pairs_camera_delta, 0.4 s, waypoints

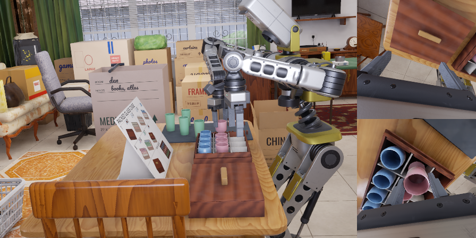R 190 19 1783, 7 97 24, 77 -20 61, 52. L 179 27 1238, 6 97 24, -6 -24 97, 110. Base. Camera 1354, -6 -97 -25

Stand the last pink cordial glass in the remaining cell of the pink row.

R: position x=+2 y=+40 z=+11 rotation rx=+0.0 ry=-0.5 rz=-0.2 grip=+24 | L: position x=+0 y=+0 z=+0 | base forward=+0 left=+0 turn_left=+0.0
